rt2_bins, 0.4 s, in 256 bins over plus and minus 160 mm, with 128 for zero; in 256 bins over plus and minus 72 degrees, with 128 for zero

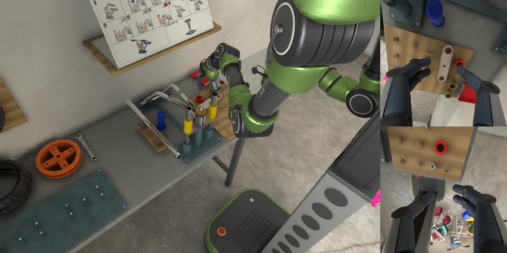R 309 -180 144, 0 0 -100, 17 -98 0, 35, tips 0 -26 145, 12 26 147, -12 26 147. L 518 -46 127, 0 2 -100, 99 10 0, 49, tips 0 34 146, 12 -32 147, -12 -32 146. Base. Camera -62 656 960, 44 -46 -77, -69 -72 4

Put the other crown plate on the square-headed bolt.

0 128 128 128 128 128 128 185 128 128 128 128 128 128 128 128 128 134 99 93 127 128 116 156 128 128 128 128 128 128 128 128 128 128 128 128
